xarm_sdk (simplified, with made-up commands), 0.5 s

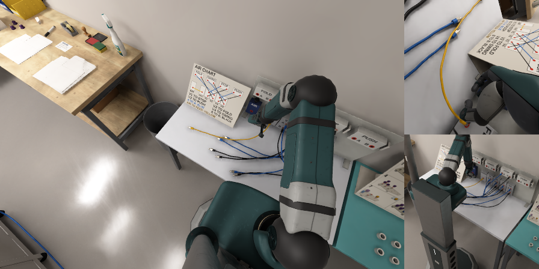R 589 166 965, 36 -47 -80, 21 88 -42, 13, tips 18 27 106, 17 67 108, 6 43 74. Base. Camera -6 205 1846, 38 22 -90, 50 -86 0
arm.set_servo_cartesian([589.4, 165.7, 965.2, -152.3, 24.7, 178.8])
arm.set_gripper_position(117)
arm.move_thumb(17.5, 26.8, 106.0)
arm.move_index(17.4, 66.7, 107.7)
arm.move_middle(6.4, 43.3, 74.3)
base.move(0.0, 0.0, 0.0)

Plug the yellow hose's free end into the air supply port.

arm.set_servo_cartesian([534.8, 247.6, 949.0, -174.0, 17.0, 143.7])
arm.move_thumb(17.5, 26.9, 105.9)
arm.move_index(17.4, 66.8, 107.8)
arm.move_middle(6.4, 43.3, 74.5)
